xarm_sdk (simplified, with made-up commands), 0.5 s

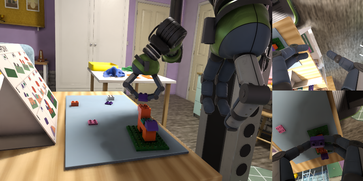R 371 80 114, 0 0 -100, -95 33 -1, 26, tips 0 -22 128, 12 21 130, -12 21 130. L 416 471 191, 1 1 -100, 43 90 1, 43, tips 0 31 129, 12 -30 131, -12 -30 130. Base. Camera 617 661 278, -35 -91 -21, -94 34 7
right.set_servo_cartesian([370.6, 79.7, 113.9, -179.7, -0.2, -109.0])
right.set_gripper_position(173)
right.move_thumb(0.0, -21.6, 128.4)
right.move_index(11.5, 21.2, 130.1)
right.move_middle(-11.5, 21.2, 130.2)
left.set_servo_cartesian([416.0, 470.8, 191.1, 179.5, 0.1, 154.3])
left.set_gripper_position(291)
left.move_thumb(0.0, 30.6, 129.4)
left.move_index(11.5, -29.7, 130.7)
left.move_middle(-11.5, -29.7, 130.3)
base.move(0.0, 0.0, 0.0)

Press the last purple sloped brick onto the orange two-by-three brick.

right.set_servo_cartesian([378.4, 132.2, 118.3, -179.6, -0.1, -96.7])
right.set_gripper_position(72)
right.move_thumb(0.0, -8.6, 122.2)
right.move_index(11.5, 9.7, 125.1)
right.move_middle(-11.5, 9.7, 125.2)
left.set_servo_cartesian([416.0, 471.0, 191.0, 179.5, 0.1, 154.3])
left.move_thumb(0.0, 30.7, 129.3)
left.move_index(11.5, -29.8, 130.6)
left.move_middle(-11.5, -29.8, 130.2)
base.move(-0.1, -0.1, 0.0)
